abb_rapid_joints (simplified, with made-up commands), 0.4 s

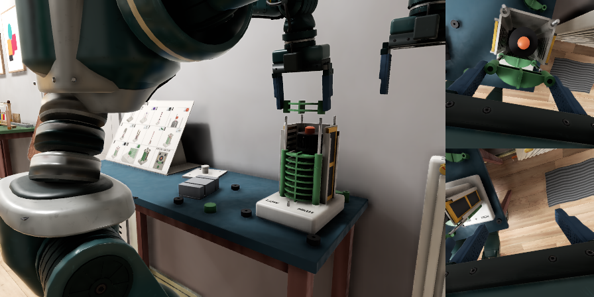R joints 121 70 -113 100 -78 95 -157, 433 -387 301, 0 0 -100, 10 -99 0, 108. L joints 112 -18 -102 76 -77 79 98, 382 -177 269, 21 2 -98, 10 -100 0, 99. Torso joints 397. Base. Camera -184 -521 285, 67 72 -18, 73 -68 0
T_ROB_R: MoveAbsJ [121.1,69.5,-112.8,99.9,-78.5,94.8,-157.1], v10, fine, tool0;
T_ROB_R: g_MoveTo 108.3;
T_ROB_L: MoveAbsJ [112.1,-18.3,-101.7,76.3,-76.8,79.4,97.5], v10, fine, tool0;
T_ROB_L: g_MoveTo 99.3;
Set_torso [397.3];
Set_base [0.0,0.0,0.0];

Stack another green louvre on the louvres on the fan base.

T_ROB_L: MoveAbsJ [111.7,-18.6,-102.6,76.3,-77.3,79.1,98.6], v20, fine, tool0;
T_ROB_L: g_MoveTo 96.3;
Set_base [-0.1,0.0,0.0];
